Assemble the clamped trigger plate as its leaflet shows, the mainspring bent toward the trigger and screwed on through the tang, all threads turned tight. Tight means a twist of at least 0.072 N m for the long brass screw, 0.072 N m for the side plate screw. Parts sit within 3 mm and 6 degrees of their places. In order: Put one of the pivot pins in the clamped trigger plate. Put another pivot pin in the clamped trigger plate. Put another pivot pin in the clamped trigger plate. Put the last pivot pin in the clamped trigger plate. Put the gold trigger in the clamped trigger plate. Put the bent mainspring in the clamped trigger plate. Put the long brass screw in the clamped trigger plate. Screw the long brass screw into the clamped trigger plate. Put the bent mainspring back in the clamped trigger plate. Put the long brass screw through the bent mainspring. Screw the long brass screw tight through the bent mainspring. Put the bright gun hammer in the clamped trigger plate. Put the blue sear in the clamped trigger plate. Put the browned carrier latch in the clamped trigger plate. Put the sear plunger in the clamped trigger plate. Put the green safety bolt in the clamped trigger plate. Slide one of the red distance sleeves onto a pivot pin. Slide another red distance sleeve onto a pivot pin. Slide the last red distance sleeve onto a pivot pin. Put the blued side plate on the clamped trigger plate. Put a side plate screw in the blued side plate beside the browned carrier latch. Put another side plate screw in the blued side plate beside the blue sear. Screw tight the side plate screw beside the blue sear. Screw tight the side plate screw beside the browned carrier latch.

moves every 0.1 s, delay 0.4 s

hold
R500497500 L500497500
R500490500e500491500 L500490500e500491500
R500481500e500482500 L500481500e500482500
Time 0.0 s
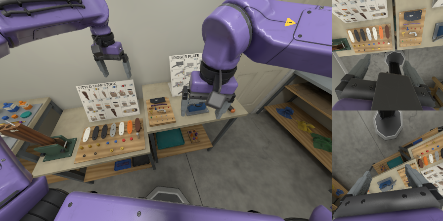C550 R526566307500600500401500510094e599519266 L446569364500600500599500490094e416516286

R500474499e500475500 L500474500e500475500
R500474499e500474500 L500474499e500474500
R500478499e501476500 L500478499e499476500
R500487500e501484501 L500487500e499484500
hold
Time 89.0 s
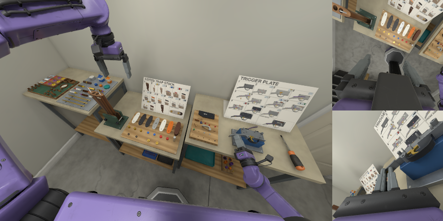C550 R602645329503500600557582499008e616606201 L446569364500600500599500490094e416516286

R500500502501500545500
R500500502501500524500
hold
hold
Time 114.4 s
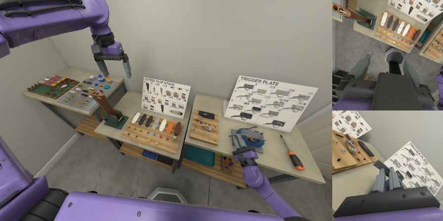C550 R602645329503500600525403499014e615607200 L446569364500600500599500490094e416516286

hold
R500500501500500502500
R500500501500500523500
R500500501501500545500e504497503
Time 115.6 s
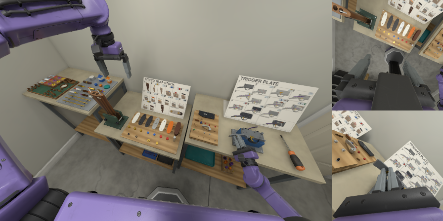C550 R602645329503500600578437498008e616607200 L446569364500600500599500490094e416516286

R500500501502500568500
R500500501502500568500
R500500501502500568500
R499499501501500568500
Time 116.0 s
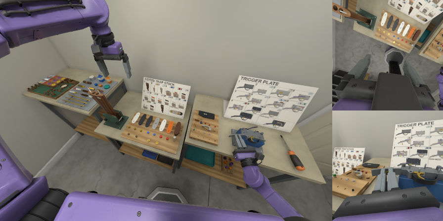C550 R602645329503500600600504497008e616606201 L446569364500600500599500490094e416516286

R499499501501500568500e502498501
R500499501501500568500
R500500501502500568500
R500500501501500565500
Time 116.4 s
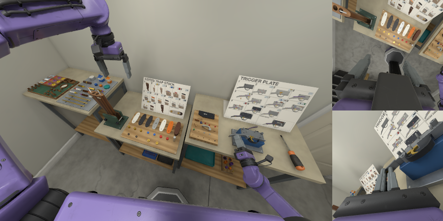C550 R602645329503500600557582499008e616606201 L446569364500600500599500490094e416516286

R500500501501500546500
hold
hold
hold
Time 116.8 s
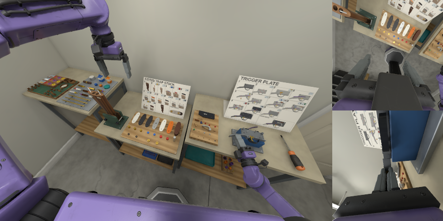C550 R602645329503500600481598501008e617606201 L446569364500600500599500490094e416516286

hold
R499500498
R499500495
R499500492
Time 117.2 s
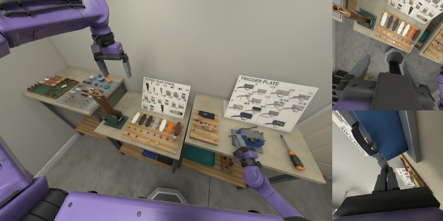C550 R602645329503500600469595501008e617606201 L446569364500600500599500490094e416516286

R500500491500500497500
R500500492500500480500
R500501492499500460500e500495496
R500500493499500445500e500495496
R500500493499500439500e499496495
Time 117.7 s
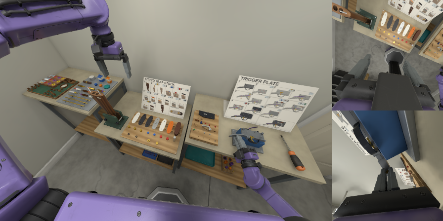C550 R602644326503500600472596501008e617605199 L446569364500600500599500490094e416516286

R500500494499500438500e498498494
R500500493499500439500e496499493
R499500493499500439500e496499493
R499500493499500439500e495500493
